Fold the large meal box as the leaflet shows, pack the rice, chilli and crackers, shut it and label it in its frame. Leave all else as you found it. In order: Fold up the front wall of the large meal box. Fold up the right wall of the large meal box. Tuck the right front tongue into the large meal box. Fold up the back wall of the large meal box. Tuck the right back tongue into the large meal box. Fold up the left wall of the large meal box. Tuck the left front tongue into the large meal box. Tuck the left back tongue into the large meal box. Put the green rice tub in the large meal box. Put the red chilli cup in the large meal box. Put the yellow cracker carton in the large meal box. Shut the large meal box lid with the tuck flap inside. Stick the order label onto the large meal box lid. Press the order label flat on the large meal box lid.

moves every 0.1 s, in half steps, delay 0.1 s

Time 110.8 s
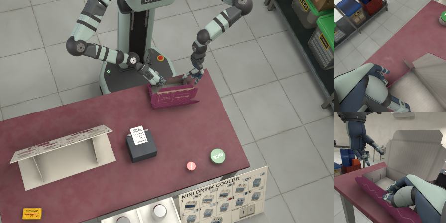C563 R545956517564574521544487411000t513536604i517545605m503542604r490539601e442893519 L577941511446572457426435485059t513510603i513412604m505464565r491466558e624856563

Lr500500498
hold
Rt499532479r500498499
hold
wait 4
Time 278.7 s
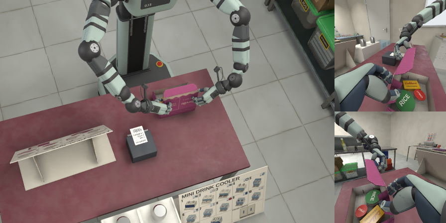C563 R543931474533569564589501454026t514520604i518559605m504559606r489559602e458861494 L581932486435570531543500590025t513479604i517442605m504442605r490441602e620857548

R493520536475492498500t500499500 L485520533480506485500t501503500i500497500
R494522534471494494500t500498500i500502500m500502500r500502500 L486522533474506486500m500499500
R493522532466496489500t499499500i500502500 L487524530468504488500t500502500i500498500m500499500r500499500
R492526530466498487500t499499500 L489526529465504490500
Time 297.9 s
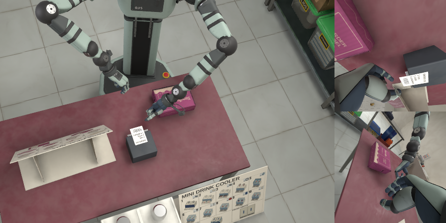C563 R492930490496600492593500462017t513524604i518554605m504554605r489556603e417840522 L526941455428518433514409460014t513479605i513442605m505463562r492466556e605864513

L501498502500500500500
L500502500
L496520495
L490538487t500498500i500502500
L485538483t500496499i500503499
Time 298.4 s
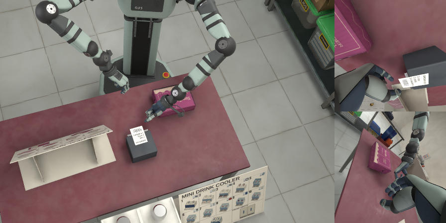C563 R492930490496600492593500462017t513524604i518554605m504554605r489556603e417840522 L525944454428518433514409460014t513479605i513442605m505463562r492466556e604865513

L485524481t501492498i501507498m500500498r500500498
L483510482t500499500i500501500m500500501r500499500
L483502482500498500500t500497500i500503500m500500499r500500499
L481498482t500495499i500505499m500500498r500500498
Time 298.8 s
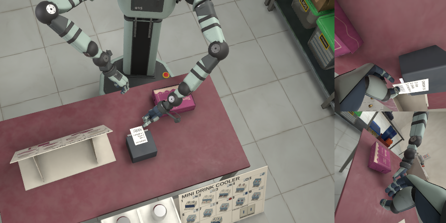C563 R491930490496600492593500462017t513524604i518554605m504554605r489556603e417840522 L521949449428518433514409460007t513474604i513446604m505463562r492466555e597870511

L483496482t500501501i500499501m500500501r500500501
L491496489t500499501i500500501m500500501r500500501
L496496500t500499501i500501501
L501494506t500496500i500504500
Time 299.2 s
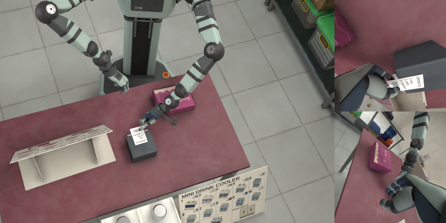C563 R491930490496600492593500462017t513524604i518554605m504554605r489556603e417840522 L518949446428518433515409460006t513473605i513447605m505464562r492466555e592871510

L503492505t499494500i500505500
L502494504t499495500i500505500
L500494504t500495500i501505500
Lt500495500i500505500
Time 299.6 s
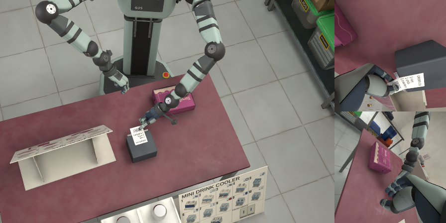C563 R492930490496600492593500462017t513524604i518554605m504554605r489556603e417840522 L518948446428518433515409460000t512468605i513452606m505464562r492466555e593871510

L501498502i500505500
Lt501495498i501505498
Lt501491496i502509496m500500498r500500498
Lt501488495i502511495m500500497
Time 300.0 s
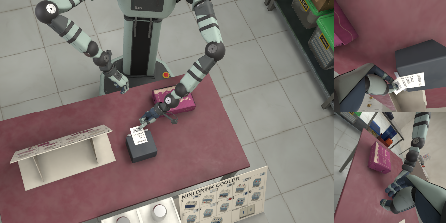C563 R491930490496600492593500462017t513524604i518554605m504554605r489556603e417840522 L518947447428518433515409460000t513465605i514455606m505463562r492466555e593870510

Lt501489496r500500497
L503496501m500500497
L504488498i502511496m500500497r500500498
L505478496r500500498
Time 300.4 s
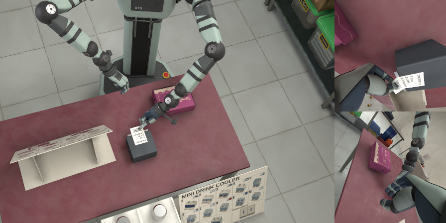C563 R491930490496600492593500462017t513524604i518554605m504554605r489556603e417840522 L518947446428518433515409460000t513464604i514456605m505463559r492466552e593870510

L506472493m500500497r500500498
L505474491r500500498
L505472491
L505470491m500500498r500500498
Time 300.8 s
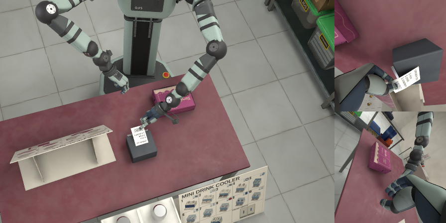C563 R491930490496600492593500462017t513524604i518554605m504554605r489556603e417840522 L519942444428518433515409460000t512464604i514456605m505463555r492466550e594867509

L505468491
L506468489
L506462489m500499499r500499499
L507456490
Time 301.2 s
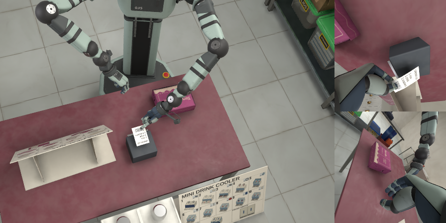C563 R491930490496600492593500462017t513524604i518554605m504554605r489556603e417840522 L520935442428518433515409460000t512464604i514456605m505463554r492466548e595863509

L506448493
L504446494
L503464497t502490496m500500499r500499499
L501486502
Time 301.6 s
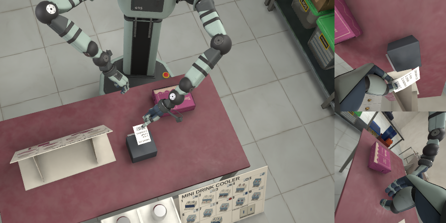C563 R491930490496600492593500462017t513524604i518554605m504554605r489556603e417840522 L521924439428518432515409460000t512464604i514456605m505462553r492465548e597856509

hold
hold
L536498501
L572498502
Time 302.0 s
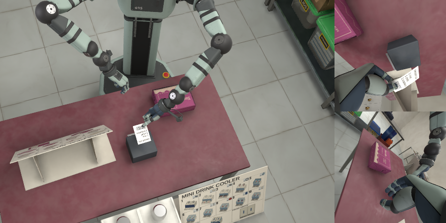C563 R491930490496600492593500462017t513524604i518554605m504554605r489556603e417840522 L521924439428518433515409460000t512464604i514456605m505462552r492464547e597856509

L589498503
L588498506
L588500504
L578500502
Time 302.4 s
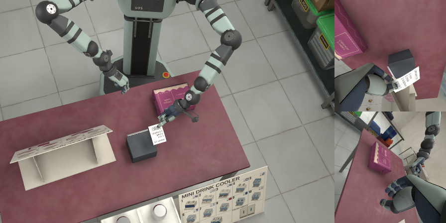C563 R492930490496600492593500462017t513524604i518554605m504554605r489556603e417840522 L540924440428518433515409460000t512464604i514456605m505462552r492464547e607854514

L547498502
L514498502
L501498502
hold
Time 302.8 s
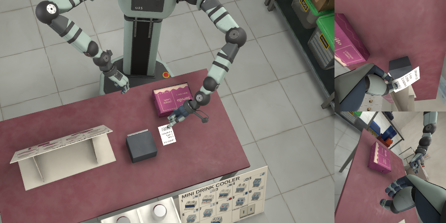C563 R492930490496600492593500462017t513524604i518554605m504554605r489556603e417840522 L549924440428518433515409460000t512464604i514456605m505462552r492464547e612854517

L499498503
hold
L499498503
L497498503
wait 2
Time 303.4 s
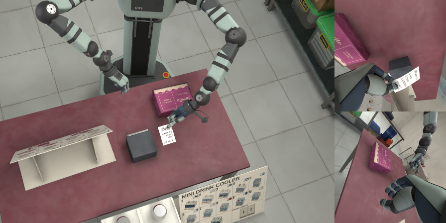C563 R492930490496600492593500462017t513524604i518554605m504554605r489556603e417840522 L549924440428518433515409460000t512464604i514456605m505462552r492464547e612854517

hold
B500500504
B499500517
B499499535
Lt503491497 B498498550
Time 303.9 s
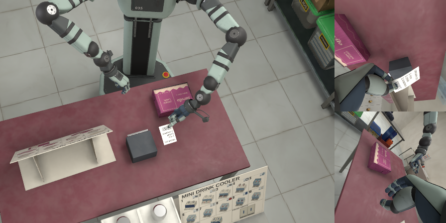C563 R493930490497600492593500464017t513524604i518554605m504554605r489556603e419840520 L551924441430518431515409460000t512464604i514456605m505462552r492464547e614854519

B498498560
B497498564
B498498561
B498499551
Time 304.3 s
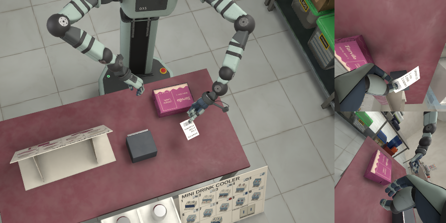C563 R511930488498600491598500481017t513524604i518554605m504554605r489556603e432840505 L577924449443518420522409464000t513464604i514456605m505462552r492464547e625854538

B499499538
B499500520
hold
hold
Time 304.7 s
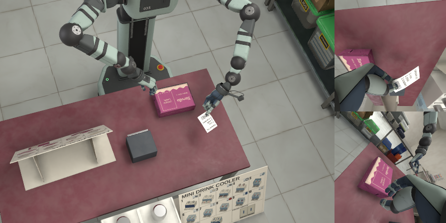C563 R524930489499600491600501492017t513524604i518554605m504554605r489556603e443840497 L593924458452518414526409467000t513464604i514456605m505462552r492464547e630854551

hold
hold
hold
R504500500t500499500i500501500m500501500 L495500509500502500500
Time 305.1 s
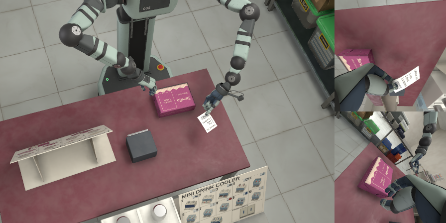C563 R523930489499600491600500492017t513524604i518554605m504554605r489556603e443840497 L593924458452518414526409466000t513464604i514456605m505462552r492464547e630854551

R524508485500496500500 L473508532505508502500
R544516467501492497500i500501500 L448518559509514505500
R556520459501490497500m500501500 L437524573512518508500
R558518458501490497500 L438526577512520508500
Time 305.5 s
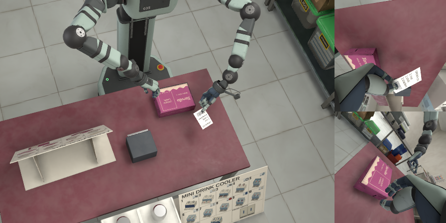C563 R528932485500600492600500495019t513523604i518555605m504555605r489556603e448841494 L587926464447520418525411462000t513464604i514456605m505462552r492464547e631854552

R559518460501490497500 L436524576511520506500
R551518463501490497500 L435524574511520506500
R529510478 L433524570514520507500
R510502493 L428522564514520507500
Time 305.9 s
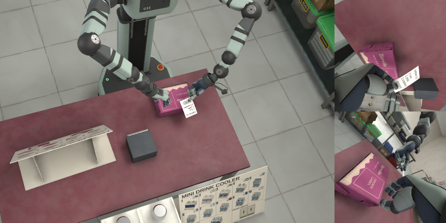C563 R541937475502600493600499503019t513523604i518555605m504556605r489556603e463846491 L571933483433525430523417449000t513464604i514456605m505462552r492464547e632855554

L416518552511520506500
L414516537511520506500
L444508517
L480502505503504501500
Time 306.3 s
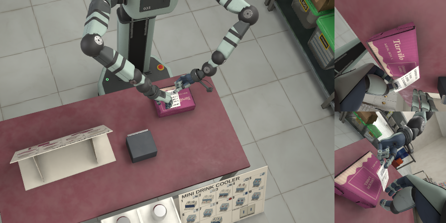C563 R542937475502600493600498503019t513523604i518555605m504556605r489556603e463846490 L554937493423527442519423439000t513464604i514456605m505462552r492464547e627858548

hold
hold
hold
hold
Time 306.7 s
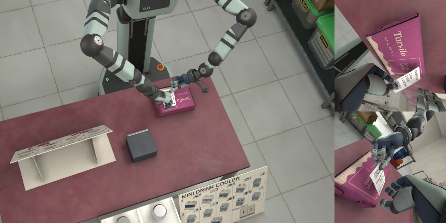C563 R542937475502600493600498503019t513523604i518555605m504556605r489556603e463846491 L553937493423527443519423438000t513464604i514456605m505462552r492464547e627858548

R496498502
R496498500
L501498502
hold
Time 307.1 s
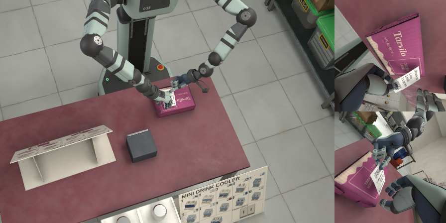C563 R542937475502600493600498503019t513523604i518555605m504556605r489556603e463846491 L553937492423527443519423438000t513464604i514456605m505462552r492464547e627858548

hold
hold
L498512505494498501500
L496524511487496501500
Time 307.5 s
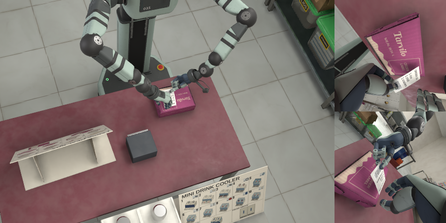C563 R542937475502600493600498503019t513523604i518555605m504556605r489556603e463846491 L553937492423527442519423439000t513464604i514456605m505462552r492464547e627858548

L495530513486496502500
L495528513488496503500
L497522508492498502500
L498518505
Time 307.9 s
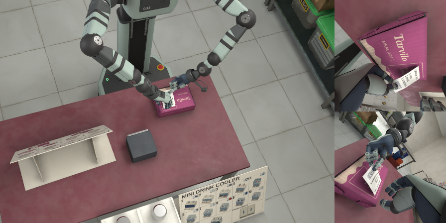C563 R542937475502600493600498503019t513523604i518555605m504556605r489556603e463846491 L552943495424520438522418447000t513464604i514456605m505462552r492464547e628863550

L499516503
L498514501
L499508503
L499502503
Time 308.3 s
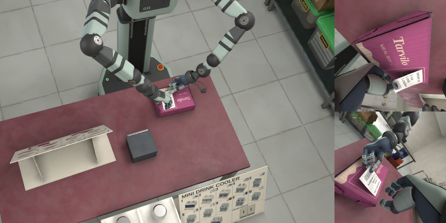C563 R542937474502600493600498503019t513523604i518555605m504556605r489556603e463846491 L552947495424520438521418447000t513464604i514456605m505462552r492464547e628866549

hold
hold
R517512508
R533524515
R539528517
